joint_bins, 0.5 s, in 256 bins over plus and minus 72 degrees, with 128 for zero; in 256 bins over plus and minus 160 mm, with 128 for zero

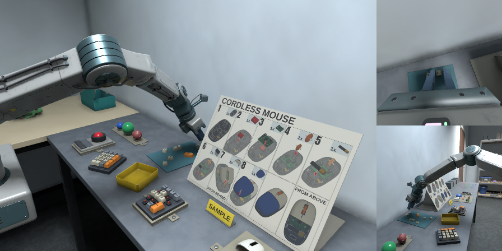R joints 36 66 53 83 92 -40 59, 765 -78 60, 50 -8 -86, -16 -99 0, 21. Torso joints 527. Camera 137 -791 505, 57 73 -38, 79 -62 -1

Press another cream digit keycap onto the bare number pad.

127 131 127 124 128 129 124 48 128
